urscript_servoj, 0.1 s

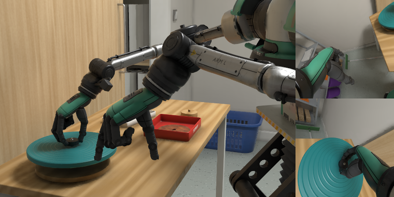R joints 68 50 -78 88 61 -47 23, 581 -206 887, -2 0 -100, 94 34 -2, 29, tips 15 25 124, 24 68 125, 6 70 125, -10 43 56, -22 42 51. L joints 60 71 -63 136 46 -77 64, 422 199 1001, 1 0 -100, -100 0 -1, 64, tips 16 7 124, 16 -100 125, 6 -44 74, -10 -40 66, -21 -39 60. Torso joints 308. Base. Camera 416 921 1292, -5 -97 -25, -100 5 -1
servoj([1.1830, 0.8791, -1.3696, 1.5333, 1.0586, -0.8183, 0.4068]) # right
rq_move(177) # right
set_thumb([0.015, 0.025, 0.124]) # right
set_index([0.024, 0.068, 0.125]) # right
set_middle([0.006, 0.070, 0.125]) # right
set_ring([-0.010, 0.043, 0.056]) # right
set_little([-0.022, 0.042, 0.051]) # right
servoj([1.0559, 1.2390, -1.0942, 2.3668, 0.8087, -1.3390, 1.1231]) # left
rq_move(85) # left
set_thumb([0.016, 0.007, 0.124]) # left
set_index([0.016, -0.100, 0.125]) # left
set_middle([0.006, -0.044, 0.074]) # left
set_ring([-0.010, -0.040, 0.066]) # left
set_little([-0.021, -0.039, 0.060]) # left
set_torso([0.308])
set_base([0.000, 0.000, 0.0000])

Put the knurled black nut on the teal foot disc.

servoj([1.1749, 0.8718, -1.3689, 1.5483, 0.9561, -0.8515, 0.5598]) # right
rq_move(179) # right
set_thumb([0.015, 0.024, 0.124]) # right
set_index([0.024, 0.069, 0.125]) # right
set_middle([0.006, 0.071, 0.125]) # right
set_little([-0.021, 0.041, 0.052]) # right
servoj([1.0572, 1.2340, -1.0946, 2.3637, 0.8080, -1.3424, 1.1223]) # left
set_thumb([0.015, 0.007, 0.124]) # left
set_base([0.000, 0.000, -0.0004])
